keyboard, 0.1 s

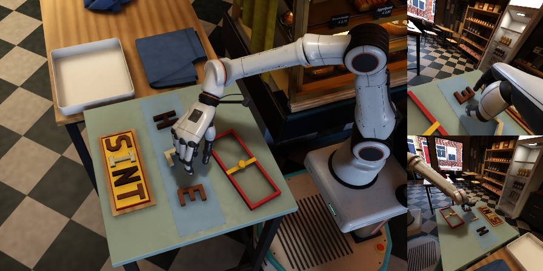R -1 1044 621, 3 93 -36, -65 -26 -72, 28, tips 21 32 177, 21 101 178, 9 62 105, -14 57 93, -30 56 84. Base. Camera 1995, 1 82 57, 100 -2 0

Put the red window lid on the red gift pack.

> d22 w6 k2 e6 l3
